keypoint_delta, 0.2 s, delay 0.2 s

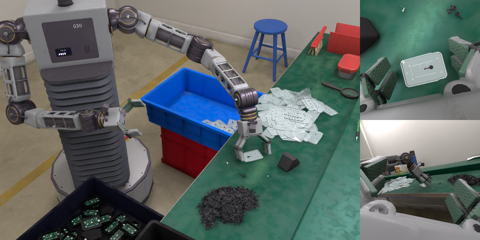R -179 860 1145, 96 -20 -19, -7 49 -87, 112. L 259 1005 1069, 14 88 -45, -95 -1 -31, 102. Camera 1023, -2 61 79, 100 3 0

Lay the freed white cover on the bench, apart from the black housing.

R500500500 L496482510500499499500499499
